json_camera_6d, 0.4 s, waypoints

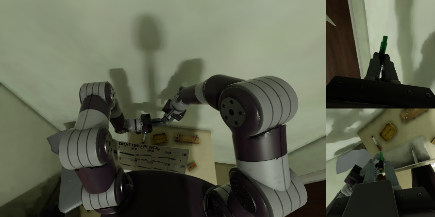R 24 50 678, -28 44 86, 84 54 -1, 23. L 1 76 724, 95 -5 32, -19 -90 40, 12. Base. Camera 972, 0 -63 -78
{"right": {"position": [0.024, 0.050, 0.678], "rotation": [0.465, -0.719, 0.516, 0.841, 0.541, -0.005], "gripper": 0.023}, "left": {"position": [0.001, 0.076, 0.724], "rotation": [-0.263, 0.438, 0.860, -0.185, -0.897, 0.401], "gripper": 0.012}, "base": [0.000, 0.000, 0.000]}

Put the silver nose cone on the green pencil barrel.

{"right": {"position": [0.062, 0.018, 0.705], "rotation": [0.689, -0.605, 0.400, 0.702, 0.694, -0.161], "gripper": 0.023}, "left": {"position": [0.001, 0.077, 0.723], "rotation": [-0.264, 0.438, 0.859, -0.185, -0.897, 0.401], "gripper": 0.000}, "base": [0.000, 0.000, 0.000]}
